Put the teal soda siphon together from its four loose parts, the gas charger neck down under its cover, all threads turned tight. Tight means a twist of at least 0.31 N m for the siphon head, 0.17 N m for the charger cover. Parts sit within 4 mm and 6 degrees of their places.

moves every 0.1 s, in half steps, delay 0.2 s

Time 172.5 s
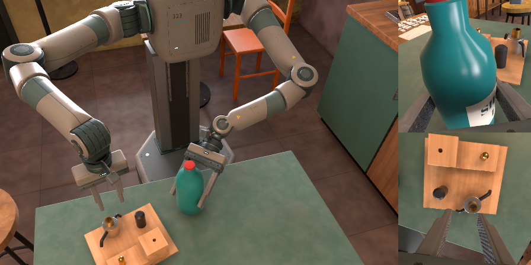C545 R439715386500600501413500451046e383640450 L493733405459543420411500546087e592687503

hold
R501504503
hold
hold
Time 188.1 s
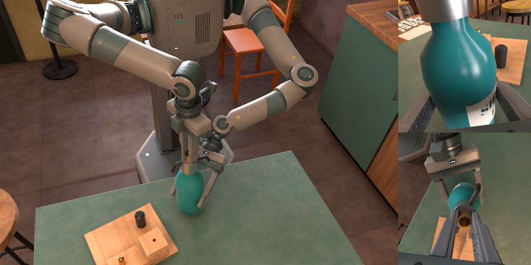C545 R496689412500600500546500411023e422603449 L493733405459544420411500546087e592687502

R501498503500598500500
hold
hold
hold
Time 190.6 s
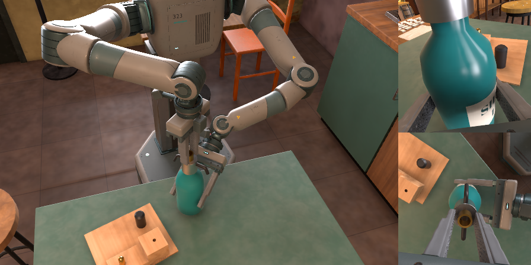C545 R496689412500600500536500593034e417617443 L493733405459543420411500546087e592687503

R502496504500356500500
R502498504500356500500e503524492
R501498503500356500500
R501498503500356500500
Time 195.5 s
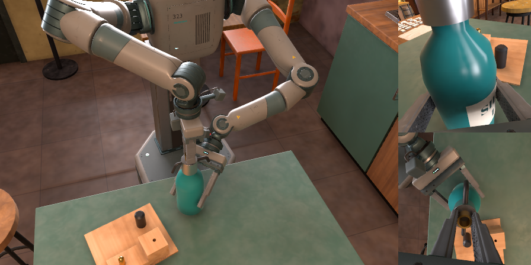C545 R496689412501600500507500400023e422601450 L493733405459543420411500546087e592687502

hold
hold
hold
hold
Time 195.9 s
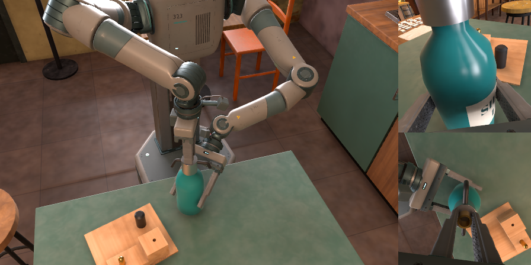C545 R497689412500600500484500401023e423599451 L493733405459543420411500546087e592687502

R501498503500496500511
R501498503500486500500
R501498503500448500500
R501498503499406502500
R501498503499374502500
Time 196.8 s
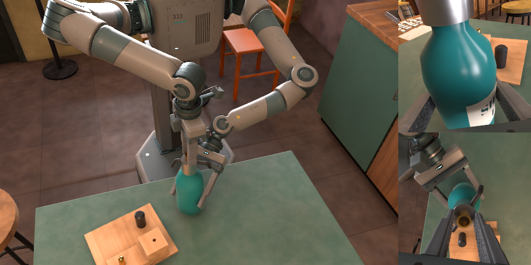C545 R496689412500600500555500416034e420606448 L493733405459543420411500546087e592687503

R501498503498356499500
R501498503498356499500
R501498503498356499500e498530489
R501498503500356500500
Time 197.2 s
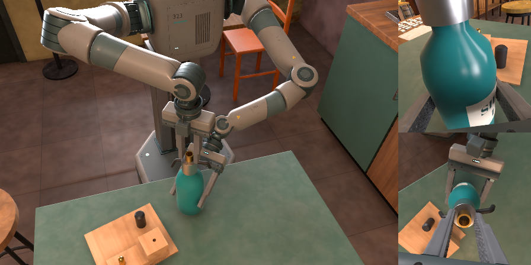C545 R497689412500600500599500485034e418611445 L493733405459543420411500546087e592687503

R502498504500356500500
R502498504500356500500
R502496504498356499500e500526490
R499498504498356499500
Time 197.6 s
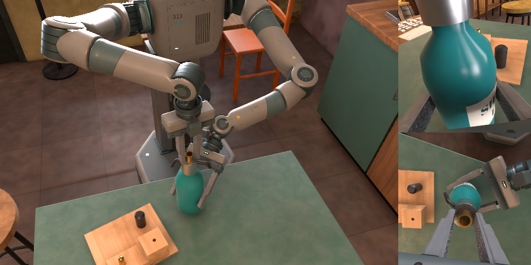C545 R497689412500600500578500563034e418616444 L493733405459543420411500546087e592687503

R499496504498356499500
R501498503499356502500
R501498503499364502500e506522492
R502498504500402500500
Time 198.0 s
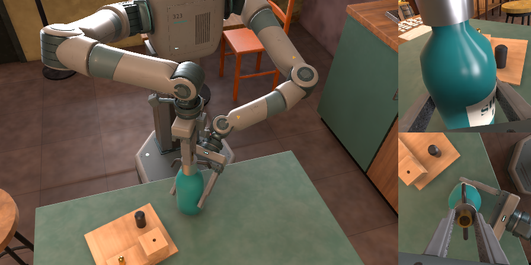C545 R496689412501600500505500600034e416620443 L493733405459543420411500546087e592687503

R501498503500446500500
hold
hold
hold
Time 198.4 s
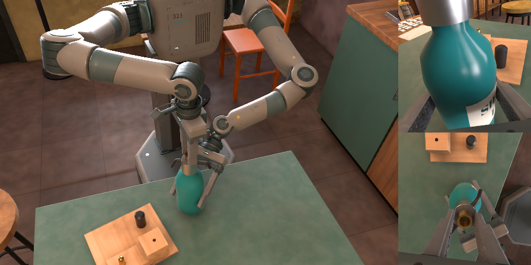C545 R496689412500600500454500589034e416622442 L493733405459543420411500546087e592687503

hold
R502498504500504500480
R502498504500514500500
R502498504500550500500
R501498503500588500500
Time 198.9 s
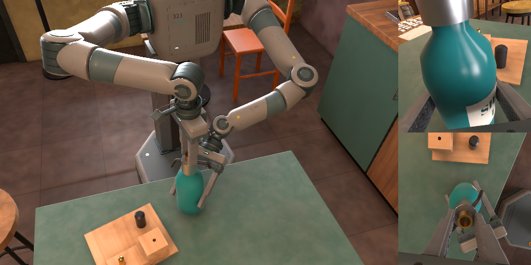C545 R496689412500600500454500589024e417622442 L493733405459543420411500546087e592687503

R501498503500616500500e509484504
R501498503500628500500
R501498503500632500500
R502498504500632500500
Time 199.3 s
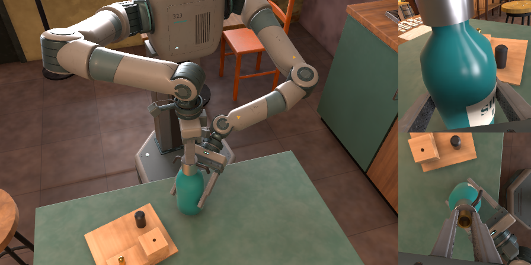C545 R496689412500600500501500600023e417619443 L493733405459543420411500546087e592687503

R502498504500632500500e510478507
R501498503500634500500
R501498503500634500500
R501498503500634500500
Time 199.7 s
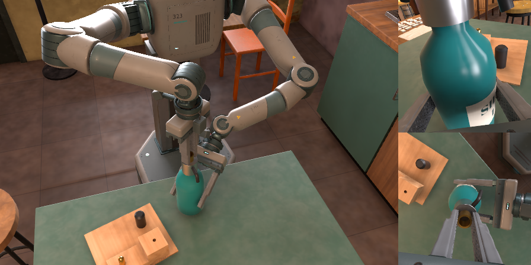C545 R496690412500600500577500564024e418615444 L493733405458543420411500546087e592687503

R501498503500634500500e512476508
R502498504500636500500
R502498504500638500500
R502498504500628500500
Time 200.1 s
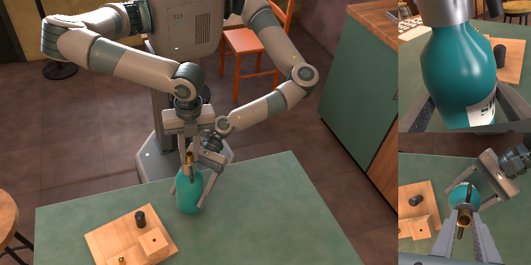C545 R496690412500600500600500503024e419611445 L493733405457543421412500547087e592687503

R501498503500594500500
R501498503500552500500
hold
hold
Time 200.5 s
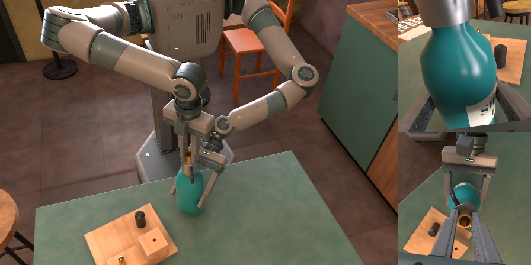C545 R496690412500600500581500442023e420608447 L493733405458543420412500547087e592687502

hold
hold
R501498503498504499516
hold
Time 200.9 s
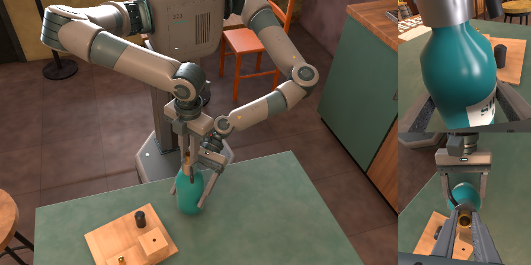C545 R496690412500600500579500439023e420608447 L493733405458543421412500547087e592687502

hold
hold
R502484504500494500500
R501464503500482500500
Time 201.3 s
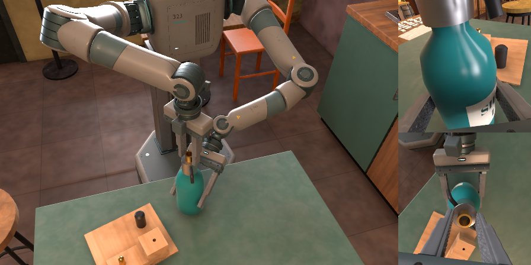C545 R496690412500600500578499438039e419608447 L493733405459543420411500546087e592687502

R489450488500468500500
R465452459500458500500
R441468431500454500500e482516495
R423492411500452500500e478528490
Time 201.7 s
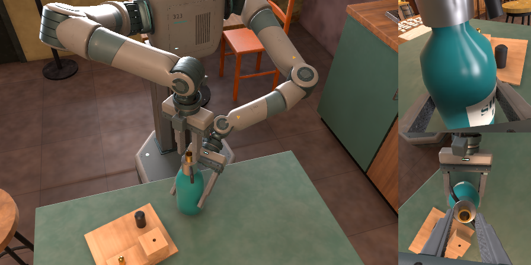C545 R495683409500600500587500450039e418607447 L493733405459543420411500546087e592687502

R416508404499450502500
R413518400499450502500
R413522400497448501500
R415526398497448501500
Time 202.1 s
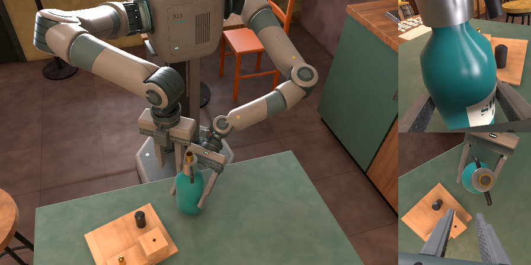C545 R481684393500600501597500476039e413612446 L493733405459543420411500546087e592687503

R413532400497450501500
R417540402497450501500
R421554407497450501500
R427568416499448502500
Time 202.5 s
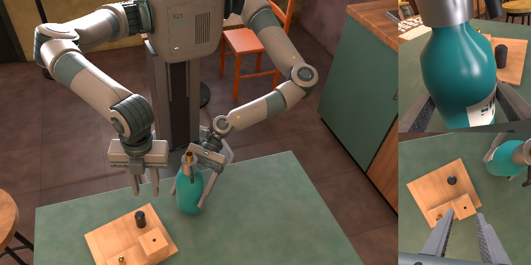C545 R466689376501600500600499505039e413621443 L493733405459543420411500546087e592687503

R435586424499448502500
R446600437497448501500
R458610452497450501500
R471614468497450501500
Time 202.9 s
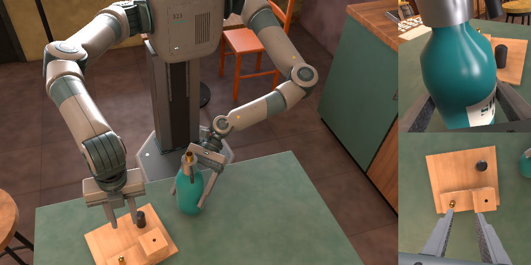C545 R455703362500600501594499535039e417632439 L493733405459543420411500546087e592687503

R484606482497452501500
R491588492497456501500
R498560499497466501500
R501530503497480501500
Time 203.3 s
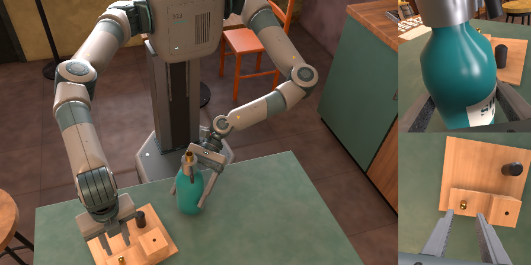C545 R451721357500600501580499559039e421644437 L493733405459543420411500546087e592687503

hold
R499500504
hold
R499498504500500500500
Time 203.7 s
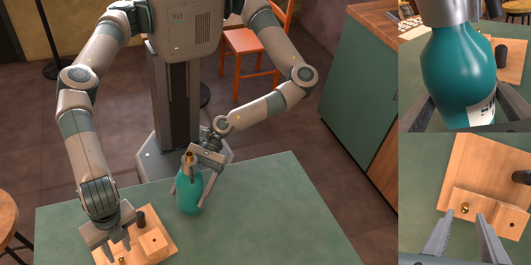C545 R451725357500600500575500566039e420646437 L493733405459543420411500546087e592687503

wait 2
R501516506
R501536506
R501556506
R501562506
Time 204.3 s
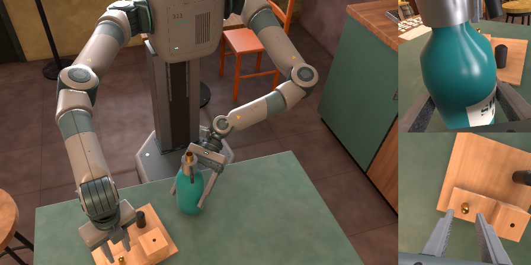C545 R451727357500600500575500566039e421648437 L493733405459543420411500546087e592687503

R503552507
R503534507
R501516506
hold
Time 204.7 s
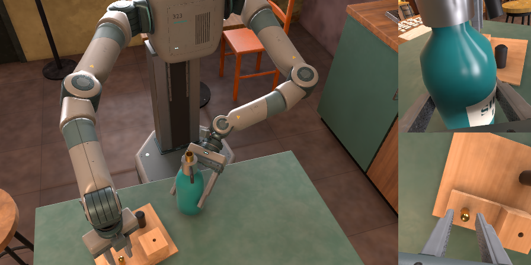C545 R451737357500600500575500566039e422653437 L493733405459543420411500546087e592687503

hold
R501498506500500500474
hold
hold
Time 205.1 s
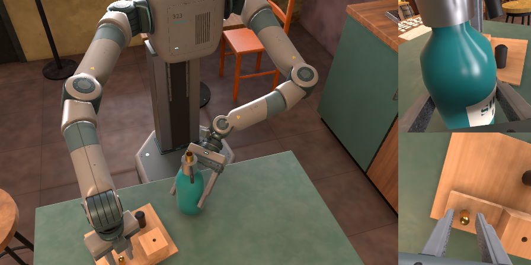C545 R451738357500600500575500566039e422654437 L493733405459543420411500546087e592687503

hold
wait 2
R499472504
R499446504500498500500
R501410506500488500500
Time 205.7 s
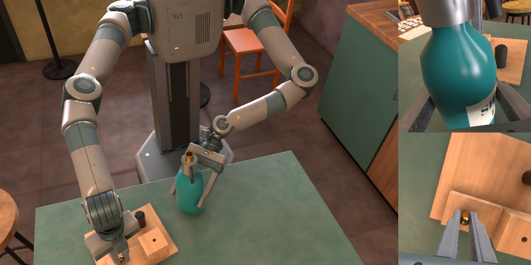C545 R451738357500600500575500566016e422654437 L493733405459543420411500546087e592687503

R504386508500476500500e502440504
R507368512500464500500e504428505
R510358517500456500500e503428507
R516356526500452500500e500426510
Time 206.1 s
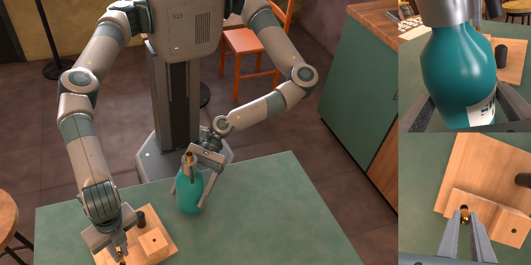C545 R451721358500600500567500574016e420644437 L493733405459543420411500546087e592687503

R522358532500450500500e499432512
R531364543500448500500e498432513
R540370554500448500500
R551380567500450500500
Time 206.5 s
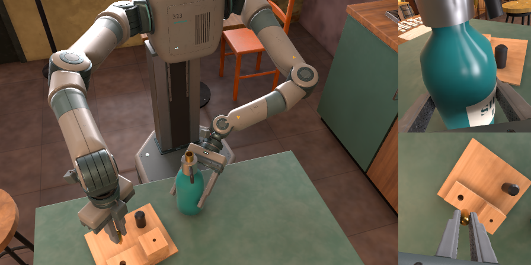C545 R455698362501600500543500590016e417631440 L493733405459543420411500546087e592687503

R561392578502450501500
R570408589502450501500
R578424599502450501500
R583442605500450500500
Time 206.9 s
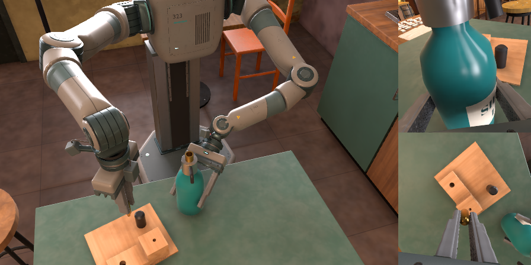C545 R464680373500600500515500599016e414620443 L493733405459543420411500546087e592687503

R587458610500450500500
R590472612500450500500e512474508
R591484615502450501500
R589492611503450499500
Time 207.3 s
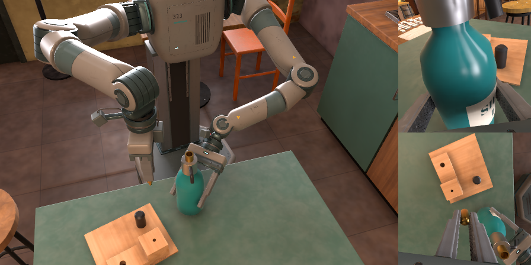C545 R476672388500600499489501599016e413614445 L493733405459543420411500546087e592687503

R583498602503450499500
R570500586501454498500
R553502568501460498500
R533500544501474498500
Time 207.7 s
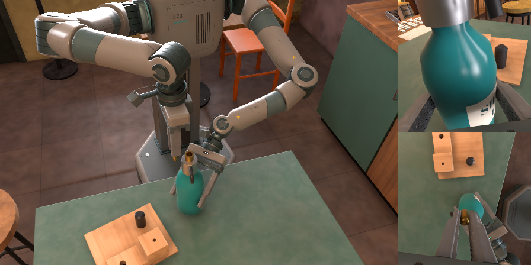C545 R491671405500600499461500592016e416612446 L493733405459543420411500546087e592687502

R516500523
hold
hold
hold
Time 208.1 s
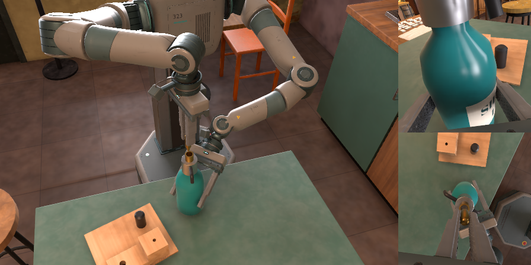C545 R496671412500600500448500585016e418612445 L493733405459543420411500546087e592687502

R502516504
R502534501
R502546501e506518492
R502544501
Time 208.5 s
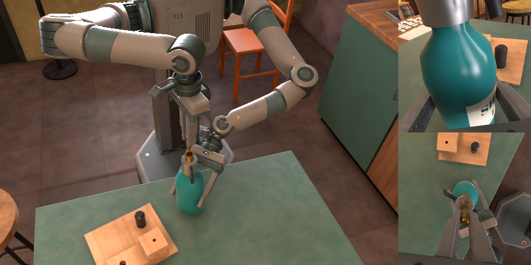C545 R496674412500600500448500585016e418613445 L493733405459543420411500546087e592687502

R501536503
R501526503
hold
hold
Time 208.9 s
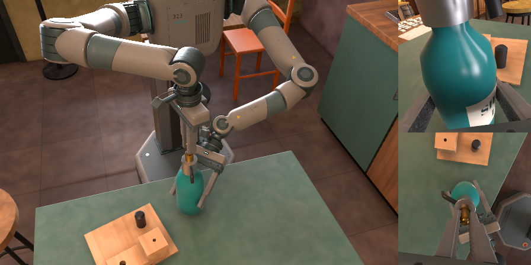C545 R496681412500600500448500585016e417615444 L493733405459543420411500546087e592687502

hold
hold
R501498503500500500537
hold
hold
